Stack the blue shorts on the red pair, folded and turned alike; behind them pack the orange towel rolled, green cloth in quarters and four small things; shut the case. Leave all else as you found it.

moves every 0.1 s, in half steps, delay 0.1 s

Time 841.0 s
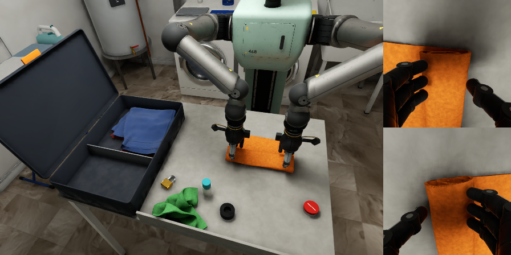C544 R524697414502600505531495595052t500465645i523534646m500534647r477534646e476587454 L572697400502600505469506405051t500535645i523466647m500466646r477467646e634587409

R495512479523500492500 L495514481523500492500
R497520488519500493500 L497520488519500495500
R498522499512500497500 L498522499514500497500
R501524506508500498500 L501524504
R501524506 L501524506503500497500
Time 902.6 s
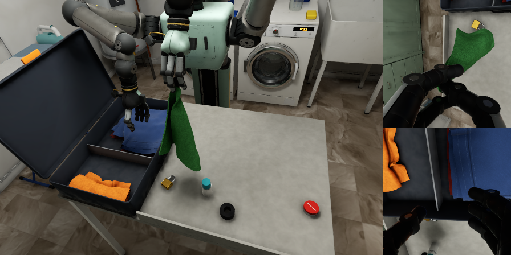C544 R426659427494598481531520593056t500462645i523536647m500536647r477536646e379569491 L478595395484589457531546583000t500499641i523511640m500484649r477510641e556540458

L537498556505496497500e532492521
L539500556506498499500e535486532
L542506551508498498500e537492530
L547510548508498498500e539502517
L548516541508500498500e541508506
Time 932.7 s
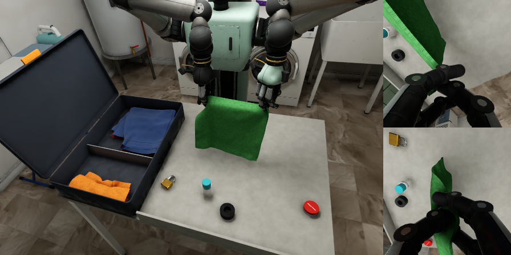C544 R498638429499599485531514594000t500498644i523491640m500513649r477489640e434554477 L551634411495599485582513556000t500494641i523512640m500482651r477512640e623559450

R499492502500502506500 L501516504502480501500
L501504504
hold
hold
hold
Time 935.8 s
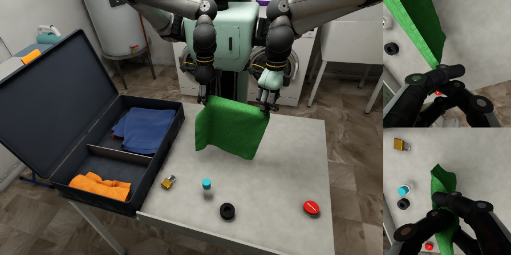C544 R498637429495599486531515594000t500498644i523491640m500513649r477490641e439550479 L551637411495599486574513566000t500493641i523512640m500482651r477512640e623561449

R481502451503500497500 L483502451503500497500
R479504452503500497500 L483502451503500497500e459488478
R480502456503500497500 L484502455503500497500e458488480
R483504457504500499500 L485502456503500497500e457494476
R483510457506500499500 L485510458506500499500e456500472
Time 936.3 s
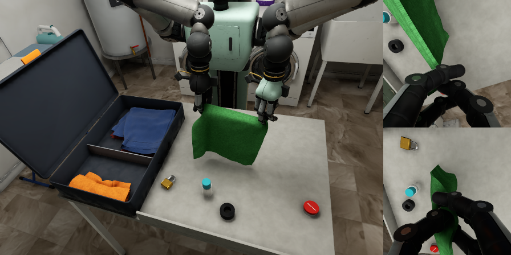C544 R494638416497599490531511594000t500498644i523491640m500513649r477490641e442553475 L547638399496599490574509566000t500494641i523512640m500482651r477512640e614559443

R483518459507500496500 L485518458506500499500
R484528463507500496500 L489528464507500496500
R487536472507500496500 L491534473507500496500
R495538497506500499500 L497538497508500498500
R503540520506500499500 L505538519506502499500
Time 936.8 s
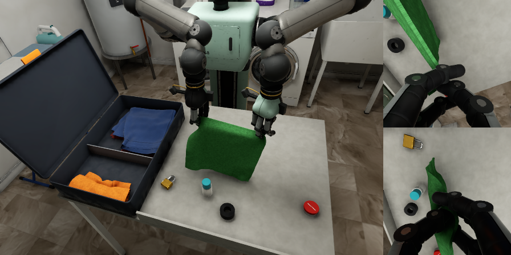C544 R490644406499600497531503595000t500498644i523491640m500513649r477490641e446558469 L544644388499600497574503567000t500493641i523512640m500482651r477512640e604560436

R508538533 L510536532
R508538537 L511536536501500498500
R508536537500500498500 L509536537
R507538535 L509538535500500500500e518514497
R507536535 L509536535e519512501
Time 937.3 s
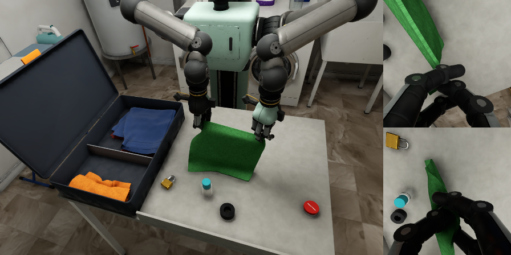C544 R493655413500600500531500595000t500498644i523491640m500513649r477490641e442563466 L546655395500600500574500567000t500494641i523512640m500482651r477512640e607565434

R510534539 L512534538
R510534541e491512496 L512532540
R510532541 L512530540
R509530541 L513530542
R509528541 L512526540
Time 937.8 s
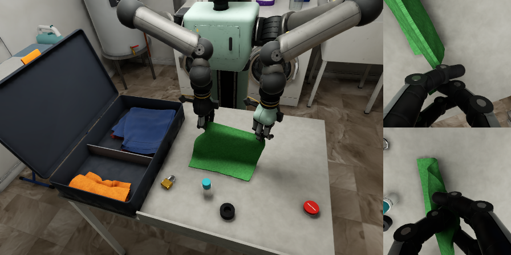C544 R496664422500600500531500595000t500498644i523491640m500513649r477490641e439566465 L549664404499600500574500567000t500494641i523512640m500482651r477512640e613569435

R505516528 L506514525
hold
hold
R499500502
hold
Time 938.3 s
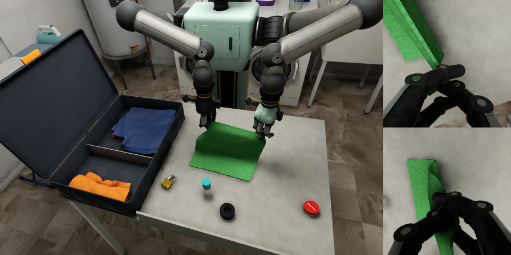C544 R497668427500600500531500595000t500498644i523491640m500513649r477490641e438568464 L551668409499600500574501567000t500494641i523512640m500482651r477512640e616571435

hold
hold
hold
hold
hold
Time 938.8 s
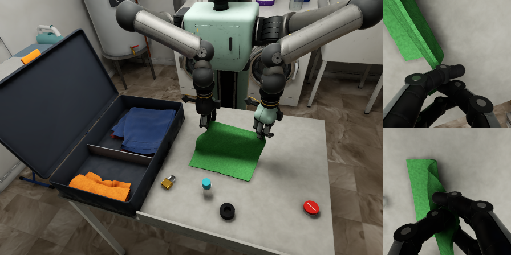C544 R497668427500600500531500595000t500498644i523491640m500513649r477490641e438568464 L551668409499600500574500567000t500494641i523512640m500482651r477512640e616571435

hold
hold
R496508516500502500500 L497510511500502498500
R494520526500504500500 L494522518500504498500
R491528529500506500500 L490528517500506500500
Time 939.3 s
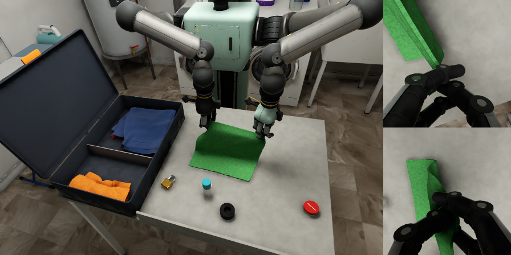C544 R497669428500600500532500595000t500498644i523491640m500513649r477490641e438569464 L550669410500600500575500566000t500493641i523512640m500482651r477512640e616572435

R489528521502506500500 L486528510502506500500
R485530512503506497500 L485528504503506497500
R481530505507506496500 L480530495507506496500e467524469
R480528501509506496500 L478528487509506496500e464530466
R483526496509506496500 L479526483509506496500e460518471
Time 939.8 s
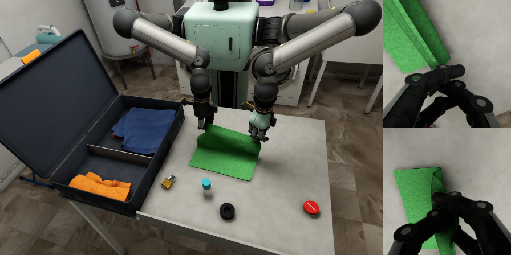C544 R494677432501600503537497593000t500498644i523491640m500513649r477490641e433574463 L547677412501600503579497562000t500494641i523512640m500482651r477512640e611575430

R483524492507506496500 L480524480507504496500
R483524490507504496500 L480524480507504496500
R482522486509504496500 L480522478509504496500
R481522482509504496500 L481522476509502496500
R480522480507504496500 L483520473507502496500
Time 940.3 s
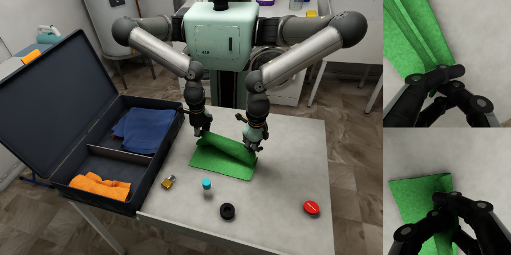C544 R490684429505599511540487591000t500498644i523491640m500514649r477490641e431580461 L541684406505599512581489558000t500493641i523512640m500482651r477512640e599579423

R482520480507504496500 L483520475507504496500
R482520480507502496500 L483520475507502496500
R484522479507502496500 L483522475507502496500
R484522477507502496500 L485522473507502496500
R484522477507502496500t500521486 L485522475507502496500
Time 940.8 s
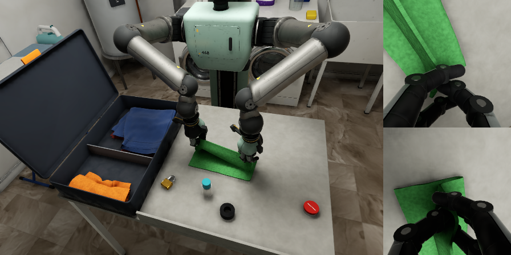C544 R486690423509598519542479588000t500499643i523491640m500514649r477490641e432586459 L537690399509598519582482555000t500494641i523512640m500482651r477512640e587584418

R486522477507502496500 L485524475505500497500e443518488
R486522479505500497500 L488520476505500497500
R490512486502500500500 L492510486
hold
L500498502
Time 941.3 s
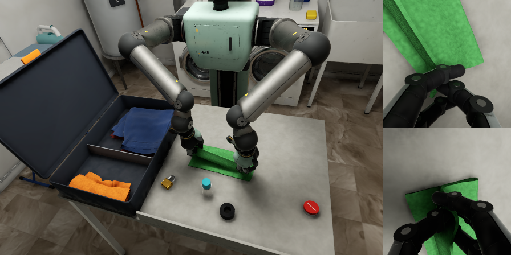C544 R483696417512596525542472586000t500499643i523491640m500514649r477490641e435591456 L533696392512596525582476553000t500493641i523512640m500482651r477512640e576588416

hold
hold
hold
R499500502496500501500 L500500502496500501500
R499498504492500502500 L501500504492500502500
